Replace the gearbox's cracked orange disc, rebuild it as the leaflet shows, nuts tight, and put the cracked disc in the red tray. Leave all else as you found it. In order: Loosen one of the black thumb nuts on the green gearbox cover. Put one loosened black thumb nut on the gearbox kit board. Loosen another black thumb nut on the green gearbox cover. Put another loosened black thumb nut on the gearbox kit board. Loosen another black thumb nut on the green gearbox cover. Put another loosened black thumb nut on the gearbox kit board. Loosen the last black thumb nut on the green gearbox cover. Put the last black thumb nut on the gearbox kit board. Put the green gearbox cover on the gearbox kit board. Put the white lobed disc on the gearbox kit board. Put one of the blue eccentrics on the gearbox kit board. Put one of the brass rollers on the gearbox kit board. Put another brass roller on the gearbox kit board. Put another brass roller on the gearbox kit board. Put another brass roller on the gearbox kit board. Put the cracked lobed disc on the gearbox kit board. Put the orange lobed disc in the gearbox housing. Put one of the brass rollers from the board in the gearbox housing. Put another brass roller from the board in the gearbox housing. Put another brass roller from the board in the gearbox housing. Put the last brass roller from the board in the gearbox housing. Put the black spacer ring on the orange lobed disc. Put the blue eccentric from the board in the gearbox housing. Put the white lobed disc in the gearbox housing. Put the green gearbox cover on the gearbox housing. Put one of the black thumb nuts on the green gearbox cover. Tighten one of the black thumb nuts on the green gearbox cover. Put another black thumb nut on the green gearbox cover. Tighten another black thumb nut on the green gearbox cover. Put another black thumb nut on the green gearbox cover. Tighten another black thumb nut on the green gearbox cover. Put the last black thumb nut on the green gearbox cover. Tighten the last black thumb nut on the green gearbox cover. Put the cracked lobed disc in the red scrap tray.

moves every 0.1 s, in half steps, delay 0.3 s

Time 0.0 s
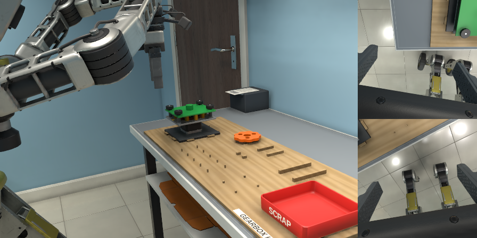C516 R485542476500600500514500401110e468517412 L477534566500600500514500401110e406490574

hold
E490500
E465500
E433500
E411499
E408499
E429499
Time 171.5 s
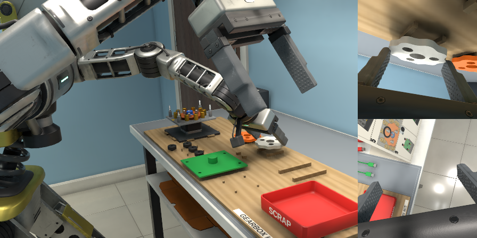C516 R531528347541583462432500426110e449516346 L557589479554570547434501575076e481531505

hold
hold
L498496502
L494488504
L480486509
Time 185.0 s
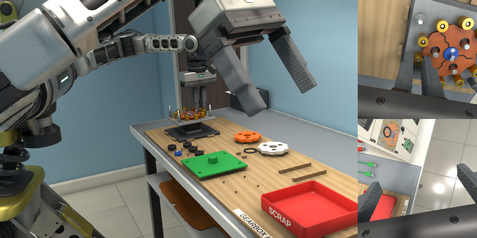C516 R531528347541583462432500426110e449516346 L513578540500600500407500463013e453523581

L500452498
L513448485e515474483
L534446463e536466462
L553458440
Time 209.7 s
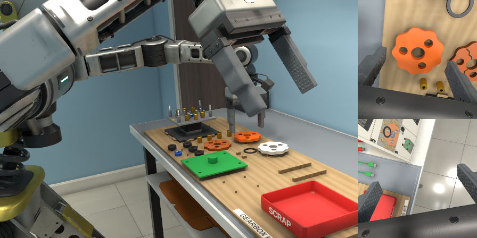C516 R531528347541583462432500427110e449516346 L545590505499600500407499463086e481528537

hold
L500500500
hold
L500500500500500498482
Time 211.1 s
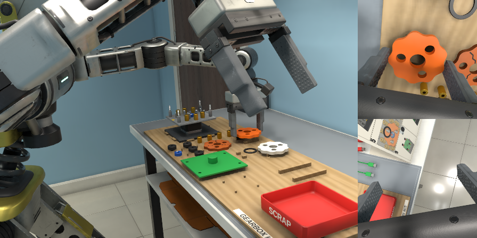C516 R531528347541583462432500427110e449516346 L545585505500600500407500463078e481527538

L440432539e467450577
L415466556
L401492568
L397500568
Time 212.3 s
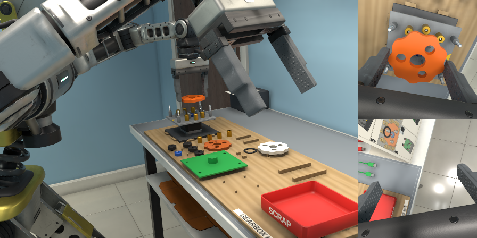C516 R531527347541583462432500426110e449516345 L504569532500600500407500463078e451518581

L500514502
L500508500
L502504500
L502502500
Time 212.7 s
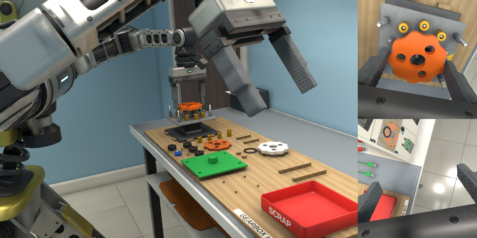C516 R531528347541583462432500427110e449516345 L504573532499600500407499463078e451520581

L500502500
hold
hold
hold
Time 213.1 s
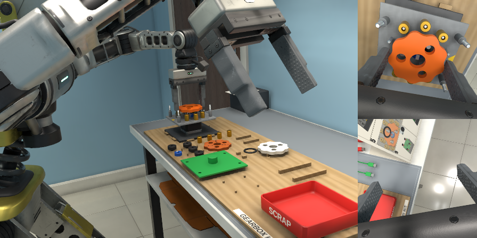C516 R531528347541583462432500427110e449516345 L504574532499600500407499463078e452520581

L500502500
L500506500
L500506500
L502504500
hold
L500502500
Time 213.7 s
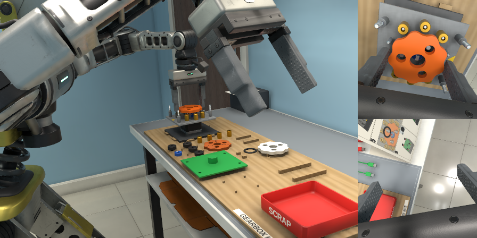C516 R531528347541583462432500426110e449516345 L504575532499600500407499463078e452521581

hold
L498500500
hold
L500500500
hold
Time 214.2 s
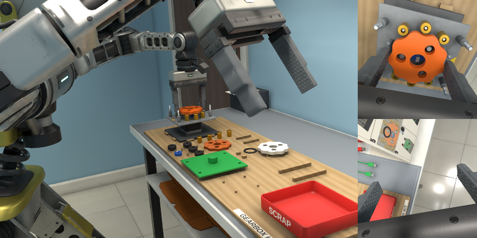C516 R531528347541583462432500426110e449516345 L504576532499600500407499463078e452521581

L502502500
L500504500
hold
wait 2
L500506500498500498500
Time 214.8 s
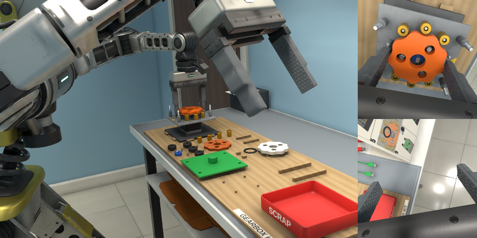C516 R531528347541583462432500426110e449516345 L504576532499600500407499463078e452521581

L500512500
L500510500
hold
hold
L500500500
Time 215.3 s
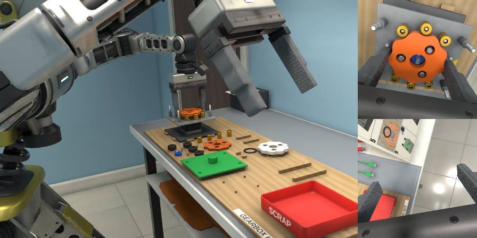C516 R531528347541583462432500426110e449516345 L504578532500600499407500463078e451522582

L500502500
hold
hold
L500500498
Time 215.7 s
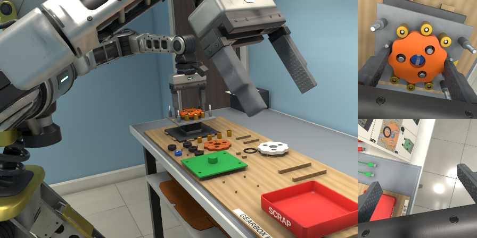C516 R531528347541583462432500427110e449516345 L504578532500600499407500463078e451522582

hold
L500502500
hold
L500504502
L500502500
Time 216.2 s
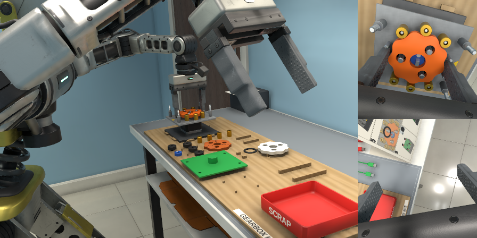C516 R531528347541583462432500427110e449516345 L504579532500600499407500463078e451522582

hold
hold
L500502500
L500506500
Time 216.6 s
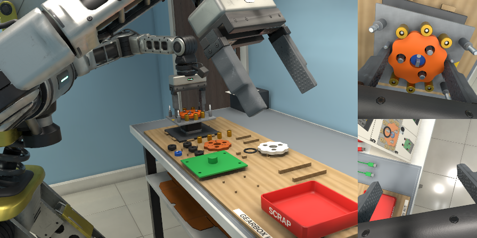C516 R531528347541583462432500427110e449516345 L504579532500600499407500463078e451522582

L500508500
L500508500
hold
hold
hold
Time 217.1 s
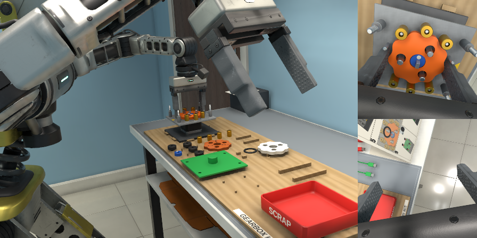C516 R531528347541583462432500427110e449516345 L504580532500600499407500463078e452523582

hold
L498502500502500500514
L498502500502500500508
L500502500500500500500
hold
L500488500
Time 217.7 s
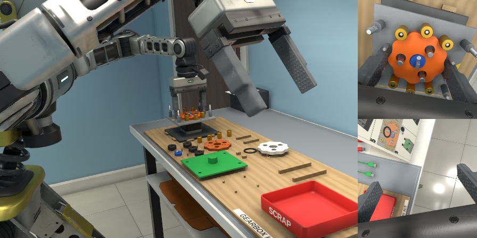C516 R531528347541583462432500426110e449516345 L504581532500600500407500463086e452523582

L500468500e498482498
L508446496e502472492
L518430491
L541436480
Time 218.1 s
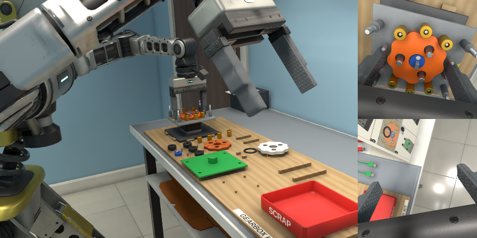C516 R531528347541583462432500427110e449516345 L504579532500600499407500463086e451521582

L572458463
L594486452
L602504448
L590528454e562504421
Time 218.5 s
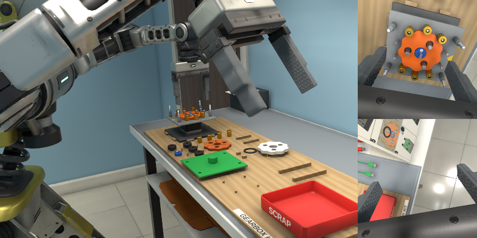C516 R531527347541583462432500426110e449516346 L510566529500600499407500463086e458516574

L566558465e545520442
L539570482
L516562495
L504538500
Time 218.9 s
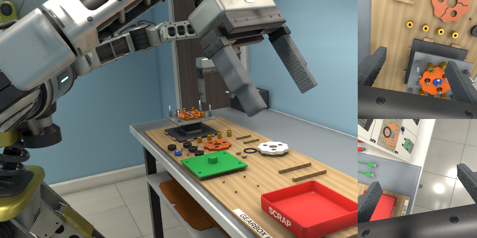C516 R531527347541583462432500426110e449516346 L531571518499600500407499463086e471518558

L500516500
L500504500
hold
hold
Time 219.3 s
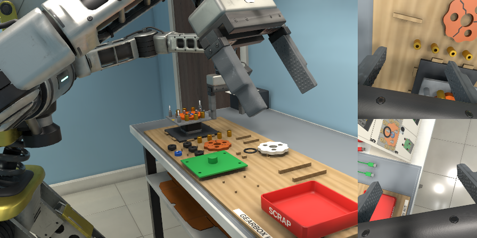C516 R531528347541583462432500426110e449516345 L533580517500600499407500463086e473522557

L500504500500500500460
L500506500500500500460
L500506500500500500460
L500508500500500500476
L500520500
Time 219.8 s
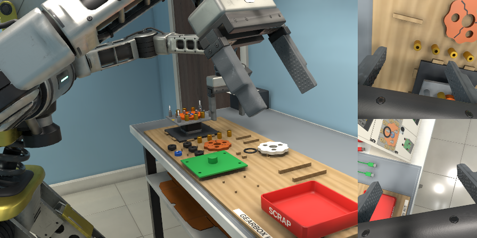C516 R531528347541583462432500427110e449516345 L533580517500600499407500463063e473523557

L500532500
L500540502
L500542502
L500536500
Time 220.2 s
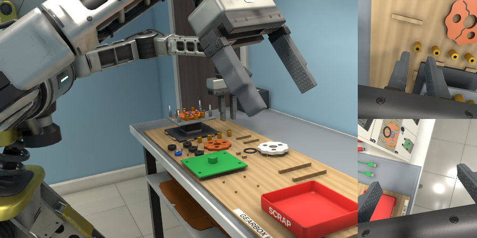C516 R531528347541583462432500427110e449516345 L533583517500600499407500463024e473525557

L500524500
L500512498
hold
hold
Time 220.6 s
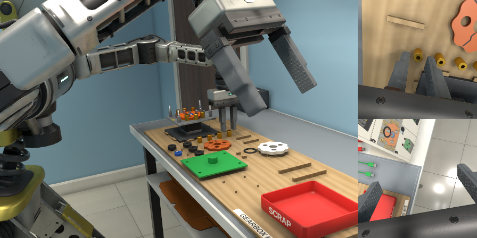C516 R531528347541583462432500426110e449516345 L533592517500600500407500463024e474528557

L500500500
L500500500500500500476
hold
hold
hold
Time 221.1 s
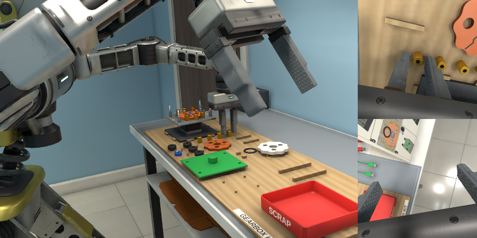C516 R531528347541583462432500426110e449516345 L533592517500600500407500463024e474529557

L500498500
L500482500
L500462500e498476500
L500438500e496466500
L498420502e496460498
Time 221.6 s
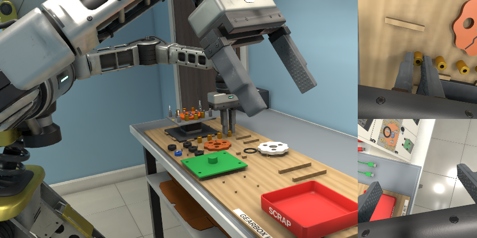C516 R531528347541583462432500427110e449516345 L533591517500600500407500463013e474528557

L496404506e490454502
L485398517
L462420542
L441452565
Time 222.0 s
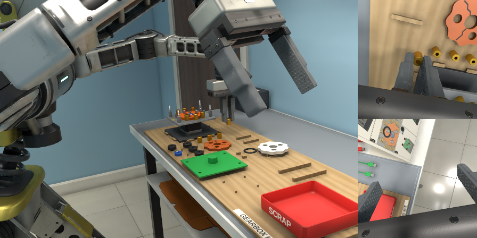C516 R531528347541583462432500427110e449516345 L533578517500600500407500463013e472520557

L428482581
L428500579
L443522564e441512559
L460542544e458516540
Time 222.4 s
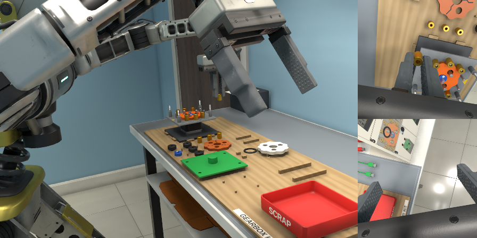C516 R531528347541583463432500426110e449516346 L524563528501600500407500463013e462515570

L479546523e479516521
L494536508
L500518500
L500508500
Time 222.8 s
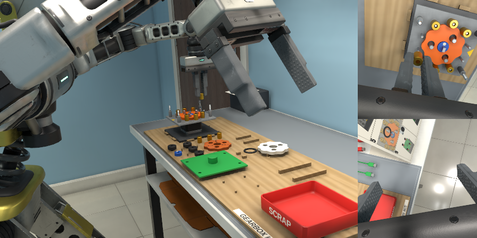C516 R531527347541583462432500426110e449516345 L513570540500600499407500463013e453518580

hold
hold
L500506500
L500510500502500500500
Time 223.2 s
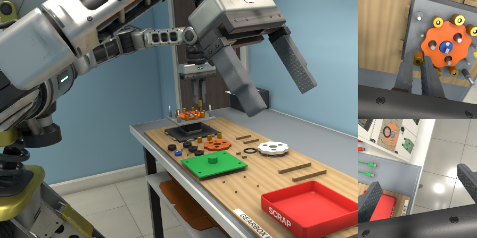C516 R531528347541583462432500427110e449516345 L513572540500600500407500463013e453519580

L500512500
L500510498
L500514500
L502518500
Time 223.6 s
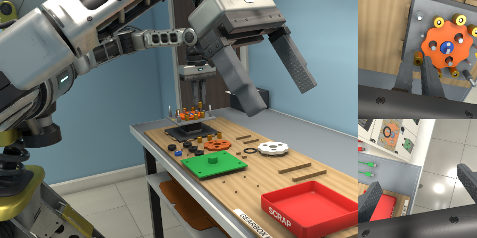C516 R531528347541583462432500427110e449516345 L513574540500600500407500463013e453520580

L500518500
L500516500
hold
hold
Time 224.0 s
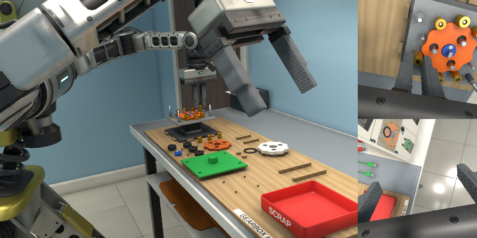C516 R531528347541583462432500426110e449516345 L513577540500600500407500463013e453521580

L500502500500500500514
L500502500500500500511
hold
hold
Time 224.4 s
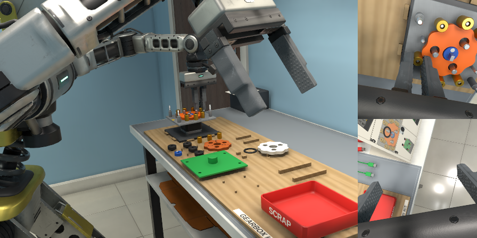C516 R531528347541583462432500426110e449516345 L513578540500600500407500463014e453522580

L500496500
L500480500
L502460496
L509444482
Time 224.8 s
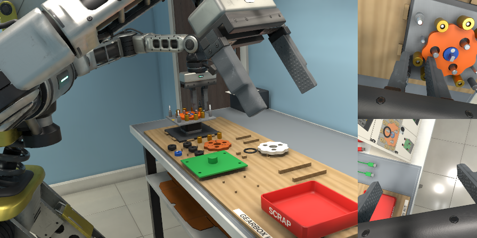C516 R531528347541583462432500427110e449516345 L513579540500600500407500463024e453522580

L516438465
L531454439e542474456
L540482418e555478440
L546504406e559490431
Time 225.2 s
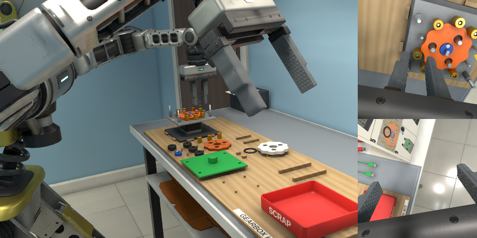C516 R531527347541583462432500427110e449516345 L514568536500600500407500463024e456518577

L544520408e555502430
L531546431e542516448
L520566461
L509562484
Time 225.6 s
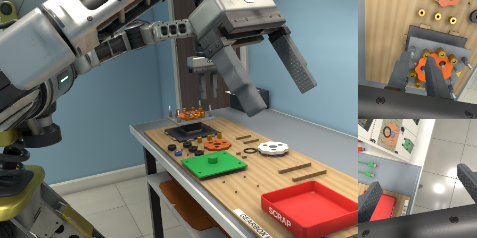C516 R531528347541583462432500427110e449516346 L522566520500600500407500463024e468515563

L502544496498500498500
L500522500
hold
L500502500
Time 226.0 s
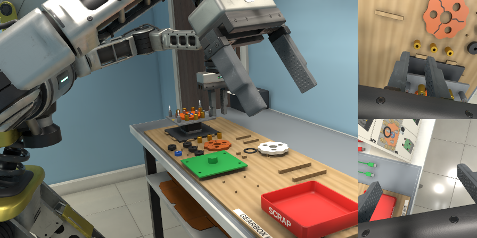C516 R531528347541583462432500426110e449516346 L526579512500600500407500463024e471521559

hold
L500504500
L500520500
L500538500
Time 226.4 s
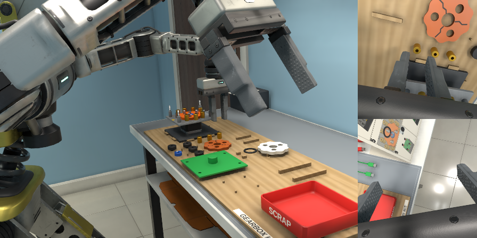C516 R531528347541583462432500426110e449516346 L526580512500600500407500463024e471521560

L500546500
L500544500
L500536500
L500526500e502506498
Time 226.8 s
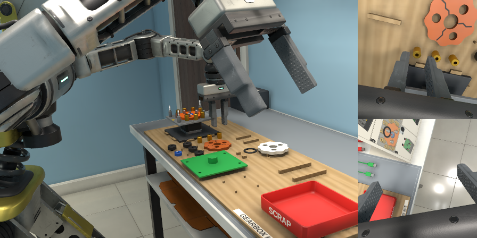C516 R531528347541583462432500427110e449516346 L526588512500600500407500463024e472525560

L500512500
L500504500
hold
hold
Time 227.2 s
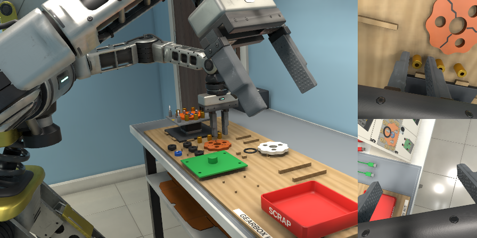C516 R531527347541583462432500426110e449516346 L526592512500600500407500463024e472527560

L500498500500500500476
hold
hold
hold
L500498500
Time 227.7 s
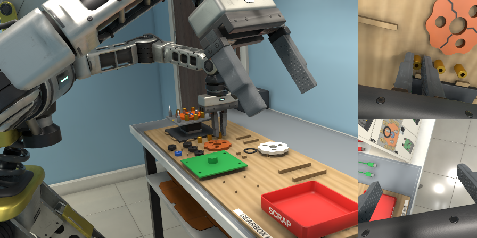C516 R531528347541583462432500427110e449516346 L526592512500600500407500463013e472527560

L500480500
L500458500
L500432500
L498414502
L493398512e488450503
L487398527
